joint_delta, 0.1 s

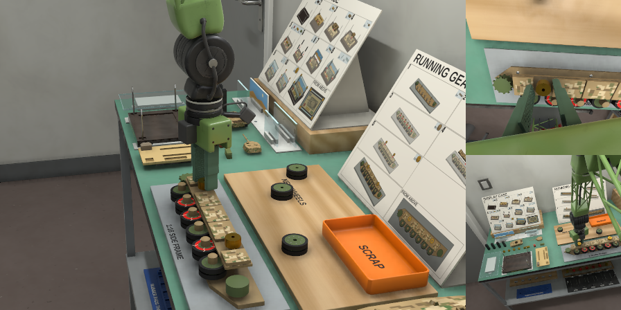R joints -4 60 110 1 10 166, 806 52 59, 0 0 -100, 29 -96 0, 34. Torso joints 858. Base. Camera 559 -1020 580, 25 89 -39, 96 -27 0

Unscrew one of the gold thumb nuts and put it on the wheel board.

R500500500499500436466 B500500500
